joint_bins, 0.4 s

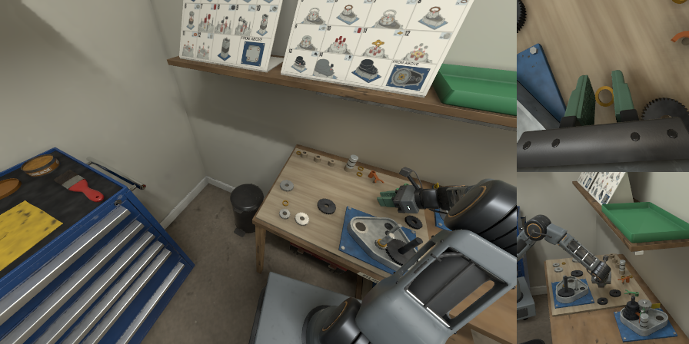R joints 36 35 94 49 68 55, 522 -170 858, 33 63 -71, 89 -46 0, 24. Torso joints 379. Base. Camera 18 188 1408, 67 19 -72, 28 -96 0

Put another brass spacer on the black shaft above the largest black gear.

149 72 175 125 134 134 3 128 128 128 128
